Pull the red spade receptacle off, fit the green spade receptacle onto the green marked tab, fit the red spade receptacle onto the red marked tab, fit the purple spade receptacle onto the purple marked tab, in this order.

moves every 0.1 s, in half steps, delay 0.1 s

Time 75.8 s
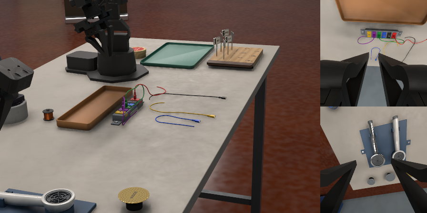C520 R424592445499600500546500589066 L463596595533594489533500595018

L499466497
hold
L500470496492500502500
hold
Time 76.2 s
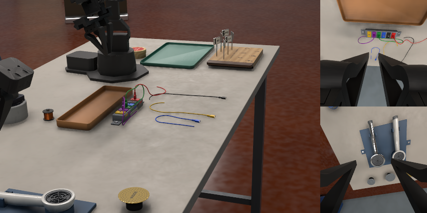C520 R424592445499600500546500589066 L463595595532594489532500595018

hold
hold
hold
hold
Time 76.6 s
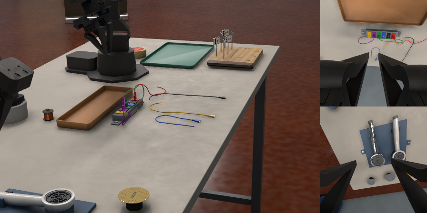C520 R424592445499600500546500589066 L463595595532594489533500595018

hold
hold
hold
hold
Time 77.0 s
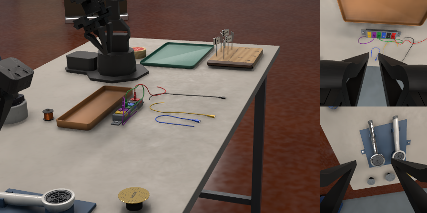C520 R424592445499600500546500589066 L463595595532594489533500595018

done
